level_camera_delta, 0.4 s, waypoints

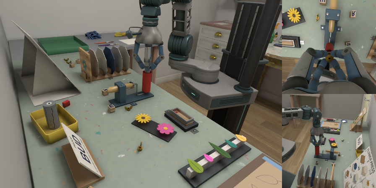R 39 268 746, 0 100 0, 12 0 99, 21, tips 0 -18 158, 20 0 157, 0 22 157, -20 0 157. Camera 411, 2 48 88, 100 -4 0

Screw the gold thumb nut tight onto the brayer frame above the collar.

R500501502500493500515t500491500i508500500m500508500r492500501
